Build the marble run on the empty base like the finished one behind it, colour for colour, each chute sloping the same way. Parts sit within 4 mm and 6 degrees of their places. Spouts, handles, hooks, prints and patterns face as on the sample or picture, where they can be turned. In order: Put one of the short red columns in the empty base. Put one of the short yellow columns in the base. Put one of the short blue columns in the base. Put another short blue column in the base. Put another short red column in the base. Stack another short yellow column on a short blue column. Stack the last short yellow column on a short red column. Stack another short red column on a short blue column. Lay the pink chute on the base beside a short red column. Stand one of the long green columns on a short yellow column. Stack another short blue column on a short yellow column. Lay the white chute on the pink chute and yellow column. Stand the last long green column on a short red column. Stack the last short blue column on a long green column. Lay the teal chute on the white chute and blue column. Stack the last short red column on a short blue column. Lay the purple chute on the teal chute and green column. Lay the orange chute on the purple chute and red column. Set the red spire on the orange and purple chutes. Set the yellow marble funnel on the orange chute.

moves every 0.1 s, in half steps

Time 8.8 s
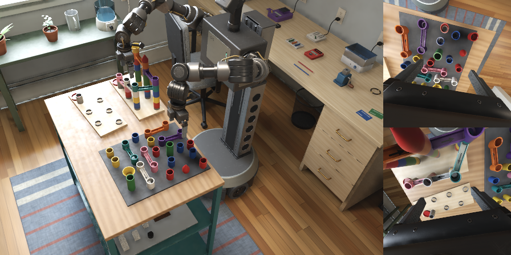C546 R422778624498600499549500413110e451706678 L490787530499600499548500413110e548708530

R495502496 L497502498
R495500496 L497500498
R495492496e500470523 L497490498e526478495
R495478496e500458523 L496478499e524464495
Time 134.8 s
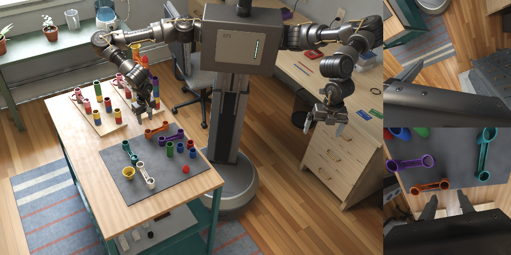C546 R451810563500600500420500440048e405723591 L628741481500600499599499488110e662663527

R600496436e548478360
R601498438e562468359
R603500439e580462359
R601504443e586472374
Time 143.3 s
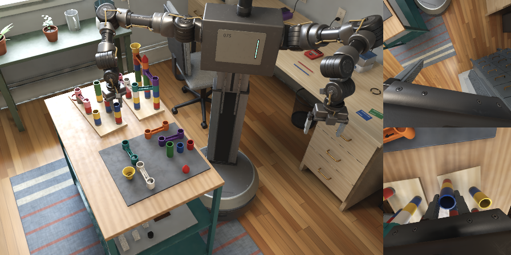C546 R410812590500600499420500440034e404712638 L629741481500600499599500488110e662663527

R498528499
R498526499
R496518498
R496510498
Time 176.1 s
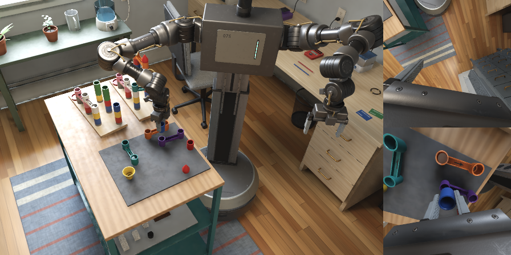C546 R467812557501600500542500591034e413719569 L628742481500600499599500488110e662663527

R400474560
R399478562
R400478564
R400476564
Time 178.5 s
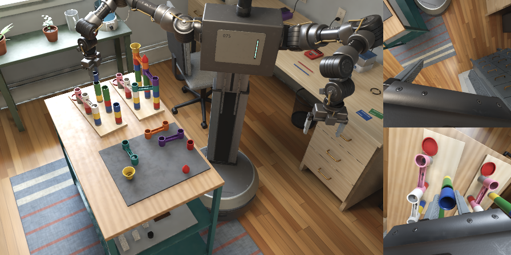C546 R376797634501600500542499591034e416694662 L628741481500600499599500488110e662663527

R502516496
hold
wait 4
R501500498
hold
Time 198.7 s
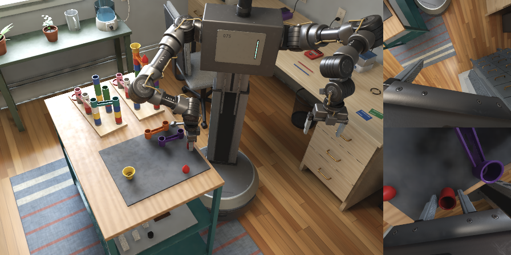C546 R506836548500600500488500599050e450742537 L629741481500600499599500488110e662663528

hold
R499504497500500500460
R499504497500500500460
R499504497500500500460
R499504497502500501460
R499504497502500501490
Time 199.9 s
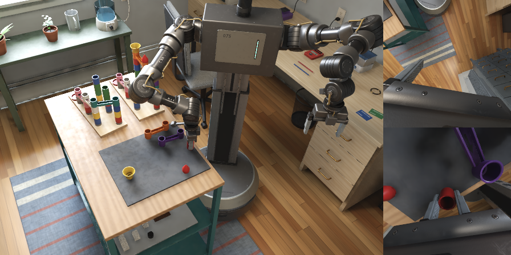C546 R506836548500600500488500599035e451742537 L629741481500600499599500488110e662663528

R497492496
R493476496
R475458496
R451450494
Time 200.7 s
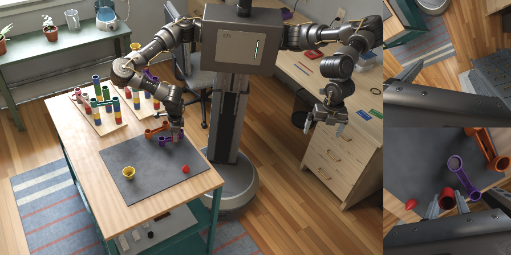C546 R483820547500600500488500599035e431728547 L628741481500600499599500488110e662663528

R387468494e408448596
R385470495e413454608
R386474498e423464613
R383476498e430464617
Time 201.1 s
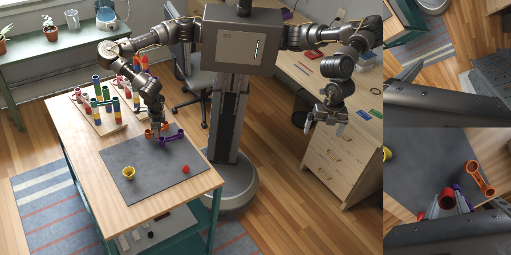C546 R461813546500600500488500599035e414719566 L629742481500600499599500488110e662663528

R382478500
R381480502
R382482505
R383482507
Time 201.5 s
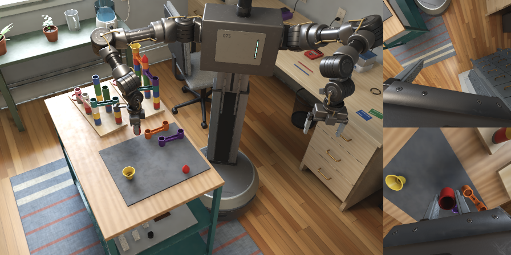C546 R437809547500600500488500599035e406715585 L628741481500600499599500488110e662663527

R382484512
R384486513
R382488516
R382492521
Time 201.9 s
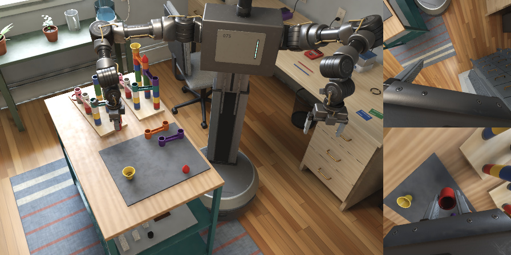C546 R414805551500600500488500599035e402714600 L629741481500600499599500488110e662663528

R384494526
R384494531
R387496537
R390496545
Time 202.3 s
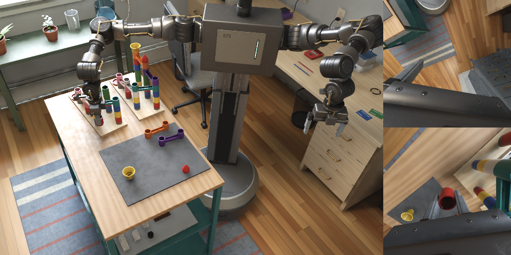C546 R392804558500600500488500599035e401714608 L629741481500600499599500488110e662663528

R396496555
R401494562
R412490575
R423484584
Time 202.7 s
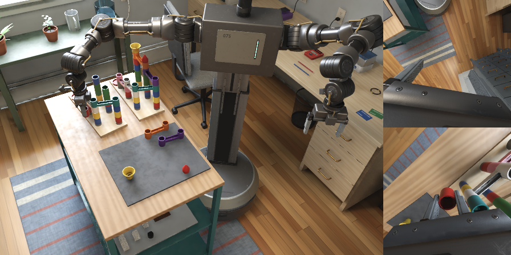C546 R373801572500600500488500599035e401714616 L628741481500600499599500488110e662663528

R438476594e508506595
R454470602e512504604
R473464606e518496614
R488460607e523476614 Le524486519
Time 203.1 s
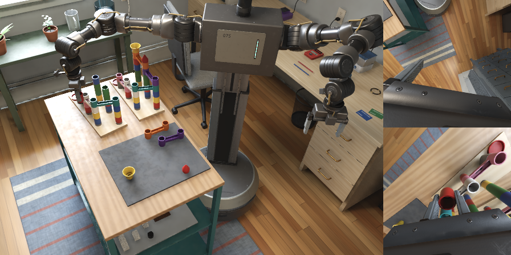C546 R365795592500600500488500599035e402714630 L628741481500600499599500488110e662663527

R501460607e531462621
R510460608e538448620
R523464605e545436615
R532470606e555424613
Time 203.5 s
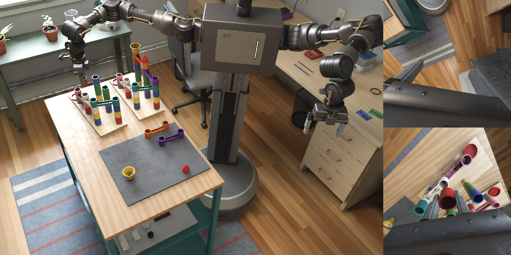C546 R368787614500600500488500599035e408706649 L628741481500600499599500488110e662663528

R539480600e561420603 L502504496
R539490591e564430593
R535504573 L500502496
R525518550
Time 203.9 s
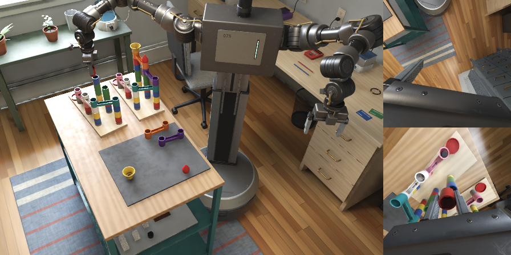C546 R375785632500600500489500599035e417694664 L629742481500600499599500488110e662663528

R512524524 L497502494
R502524508
R498516499
hold
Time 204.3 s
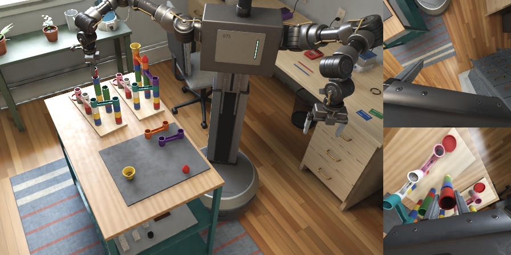C546 R376789634500600500488500599035e418695666 L628741481500600499599499488110e662663528

hold
hold
hold
hold
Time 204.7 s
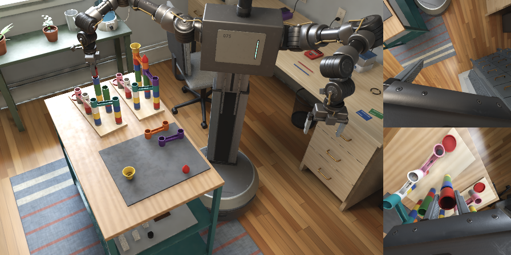C546 R376789634500600500488500599035e418695666 L629741481500600499599500488110e662663528

R499500497
hold
hold
hold
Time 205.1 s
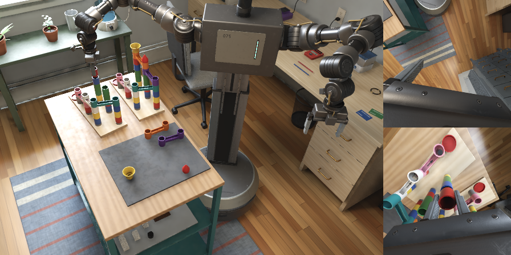C546 R376788634500600500488500599035e418695666 L628741481500600499599500488110e662663528

hold
hold
R499506497
R499510497
R500514496500498500500
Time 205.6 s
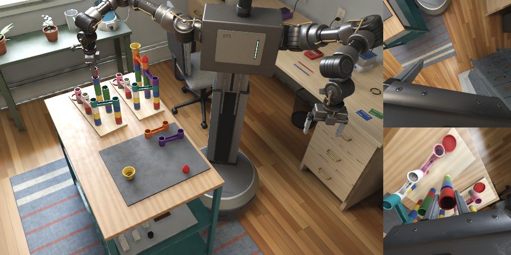C546 R376789634500600500488500599035e418695666 L628741481500600499599500488110e662663528

R499516497
R499520497
R499524497
R499526497
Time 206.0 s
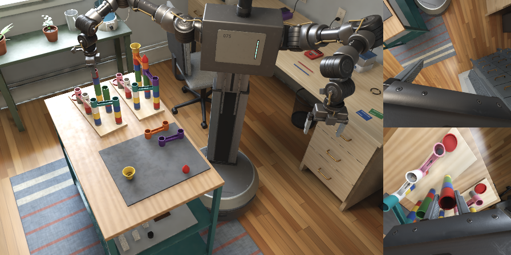C546 R376792634500600500488500599035e417696666 L629742481500600499599500488110e662663528

R499528497
hold
R496524498
R495516497
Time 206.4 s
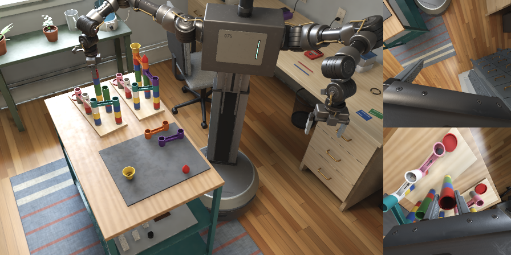C546 R377792634499600500488500599035e417697666 L630742481500600499599500488110e662663528

R495508497
R496506498
hold
hold
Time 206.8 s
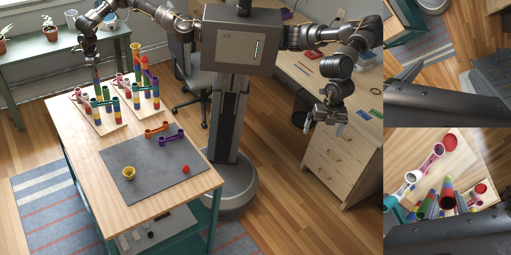C546 R376792634500600500488500599035e417696665 L628742481500600499599500488110e662663528

R499506497502500501513
hold
hold
R499504497500500500500
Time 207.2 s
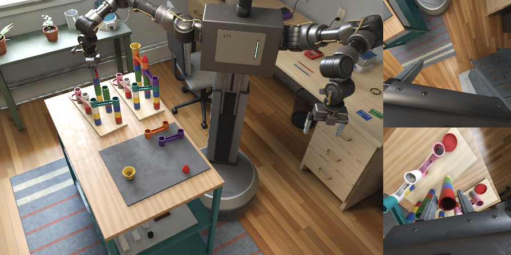C546 R376793634500600500488500599048e417696665 L628741481500600499599500488110e662663528

hold
hold
hold
hold
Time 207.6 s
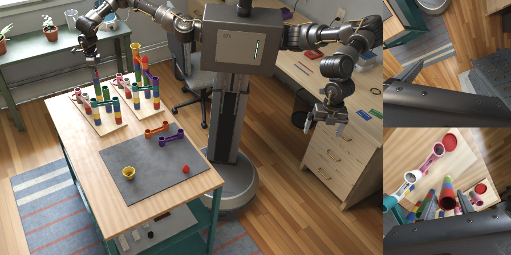C546 R377793634500600500488500599048e417696665 L629741481500600499599500488110e662663528

hold
R497498496 L498498495
R499484497e514482521 L500486496e524472519
R501466498e514464521 L500468496e524454519
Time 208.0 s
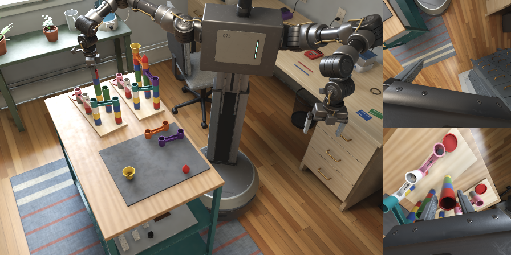C546 R376792634500600500488500599048e417696666 L628740481500600499599500488110e662662528

R501452498e514448521 L500452496e524440519
R499450497e515444519 L502450496e523440521
R499452497e515446519 L500452496e523440521
R499464497e513452518 L500464496e524446519
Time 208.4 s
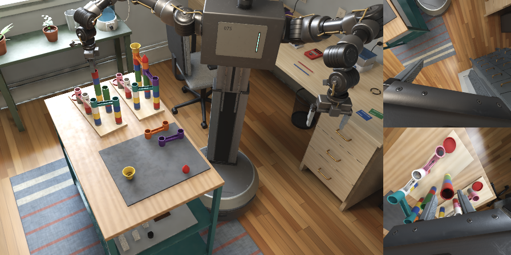C546 R376781634500600500488500599048e417686666 L629730481500600499599500488110e662652528

R499480497 L498480495e525462518
hold
hold
hold
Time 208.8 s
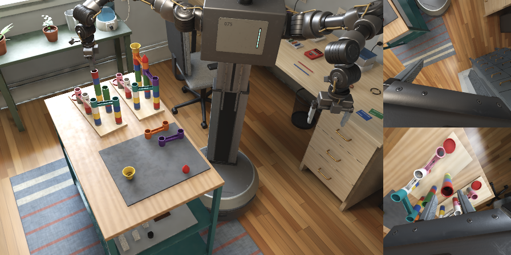C546 R376779634500600500488500599048e417682665 L628727481500600499599500488110e662649527

hold
hold
R504492493
R509482482
R526480460500496500500
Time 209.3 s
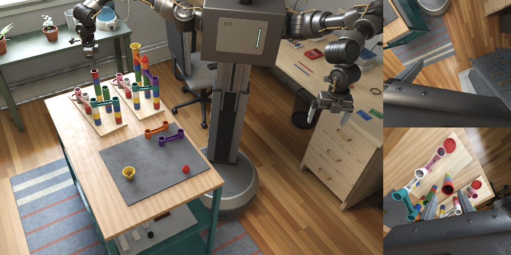C546 R377777633500600500488500599048e417682666 L628727481500600499599500488110e662649527

R543488437500492500500 L501504494
R561500417500490500500
R567510409500490500500e496512498
R572518407501490498500e491514491
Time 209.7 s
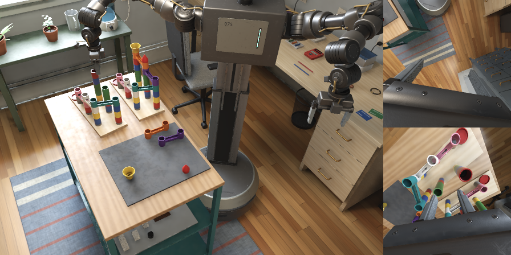C546 R388776619499600500482500598048e415682662 L629727481500600499599500488110e662649527

R576522409501490498500e487520486
R580526414501490498500e485516478
R581528416498490499500e485516474
R585534421500490500500e481518463
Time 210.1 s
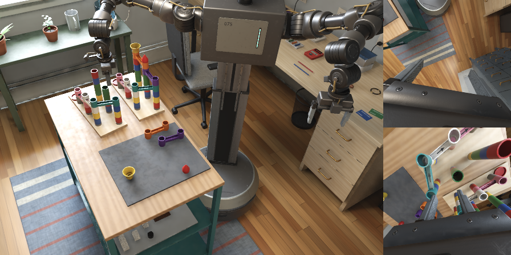C546 R403780602500600500475500597048e409687652 L628727481500600499599499488110e662649527

R586534424500490500500
R587538426501490498500
R588538429501490498500
R591540433501490498500
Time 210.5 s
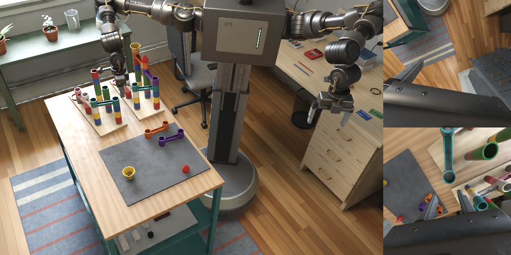C546 R421787588500600500469499595048e403694635 L629727481500600499599500488110e662649527

R592542438498490499500
R595544442498490499500
R596546443500490500500
R596546447500490500500
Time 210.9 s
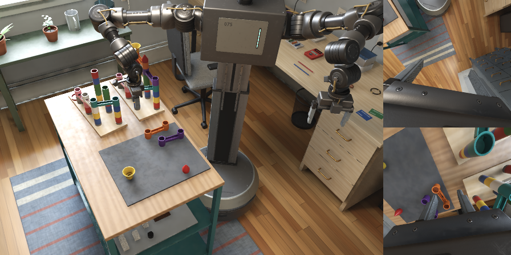C546 R440795576500600500462500593048e401705612 L628727481500600499599499488110e662649527

R597550450500490500500
R597552454501490498500e527556390
R598556457501490498500e539548380
R596558461500492500500e549538374
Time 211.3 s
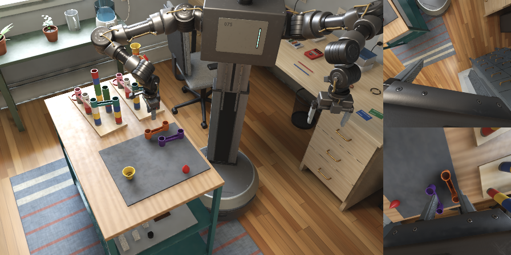C546 R459805567500600500456500590048e407717587 L628727481500600499599499488110e662649527

R594562464500492500500e560546384
R589568470500492500500e564558407
R577572475500492500500
R554570484
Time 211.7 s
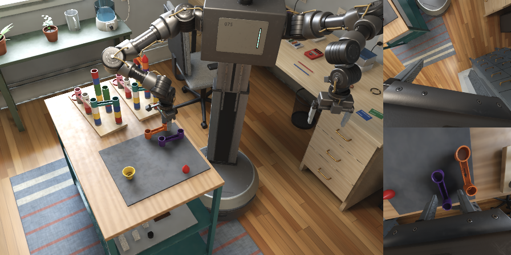C546 R477818562500600500451500587048e420728566 L629727481500600499599500488110e662649527

R531560489
R512544495498498499500
R504530497
R499516497
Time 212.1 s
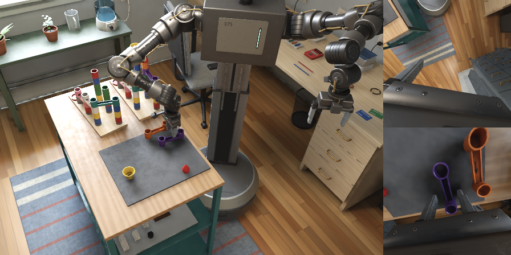C546 R482827561500600500450500586048e425735564 L628727481500600499599500488110e662649527

hold
hold
hold
hold
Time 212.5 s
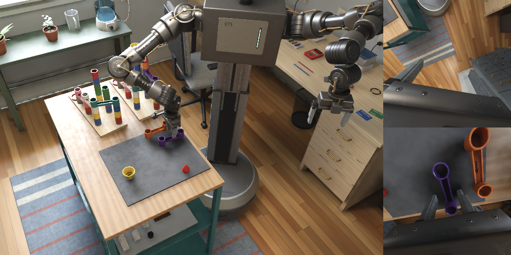C546 R482827561500600500450500586048e425735564 L629727481500600499599500488110e662649527

hold
hold
R499506497
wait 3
R496518495
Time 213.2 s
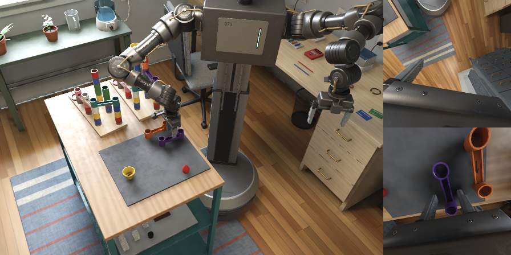C546 R482827561500600500450500586048e425735564 L629727481500600499599500488110e662649527

R494532494502500501500
R496544495
R497548496
R499542497
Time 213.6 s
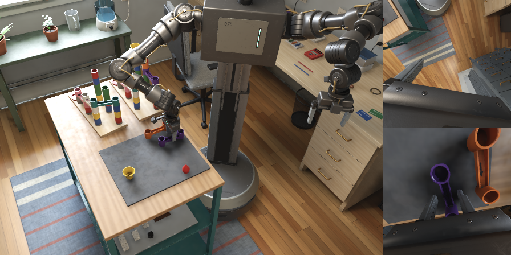C546 R481834560500600500450500586048e426739566 L628727481500600499599500488110e662649527

R499530497
R501518498
hold
hold
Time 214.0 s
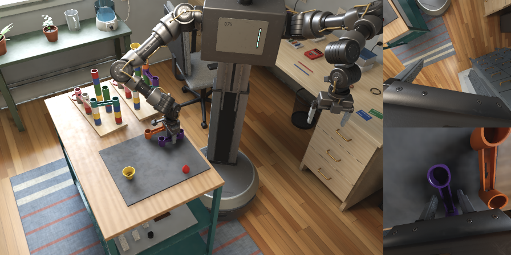C546 R481838560500600500450500586048e426741567 L629727481500600499599500488110e662649527

hold
R499504497500500500460
R499504497500500500460
R499504497500500500460
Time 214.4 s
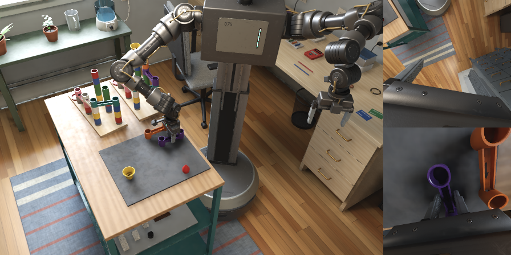C546 R481838560500600500450500586025e426741567 L629727481500600499599500488110e662649527

R499504497500500500468
hold
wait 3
R498488499
R496470500500502500500
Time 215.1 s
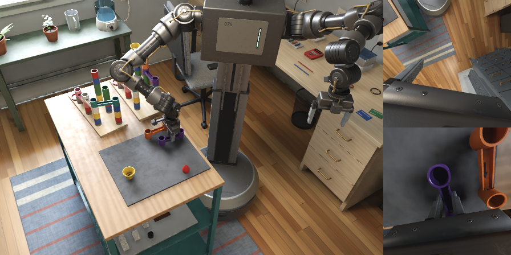C546 R481836560500600500450500586021e426741567 L628727481500600499599500488110e662649527

R485442503500506500500
R472420510500514500500e463442510
R453408520502524501500
R437408530502532501500
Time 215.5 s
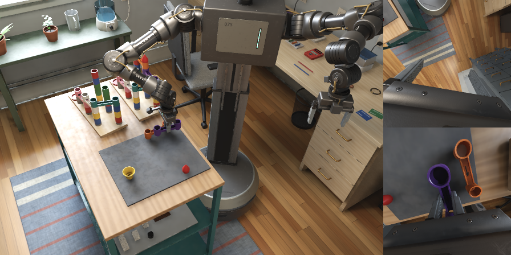C546 R475820563500600500460500592021e420731568 L629727481500600499599500488110e662649527

R424414536502538501500
R416420541501542498500
R410428545503546499500
R407432546502548501500
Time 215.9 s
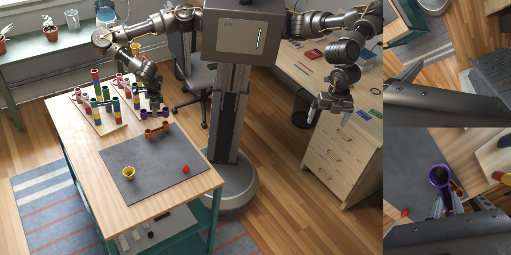C546 R458803572500600500489500599021e407715586 L628727481500600499599500488110e662649527

R406438545502548501500
R404444544500550500500
R402448547500550500500
R399450548500552500500
